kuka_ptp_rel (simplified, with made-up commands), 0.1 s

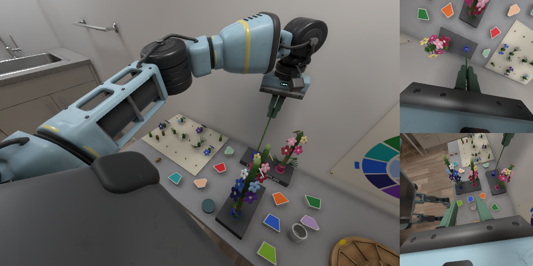R joints 114 43 -60 105 -63 81 -31, 463 -91 329, -8 67 -73, 99 12 0, 42. L joints 128 23 -90 64 -83 99 -119, 624 174 245, 0 0 -100, -32 95 0, 4. Torso joints 397. Base. Head 44 42. Camera 177 58 522, 53 52 -67, 70 -71 0

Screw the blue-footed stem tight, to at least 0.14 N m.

R: PTP_REL {A1 -0.43, A2 0.08, A3 -0.16, A4 0.07, A5 -0.14, A6 -0.20, A7 -0.20}
L: PTP_REL {A1 0.00, A2 0.06, A3 -0.89, A4 0.07, A5 0.54, A6 -0.71, A7 -10.47}
L: GRIP(0.3)
SET_torso({t1 2.3})
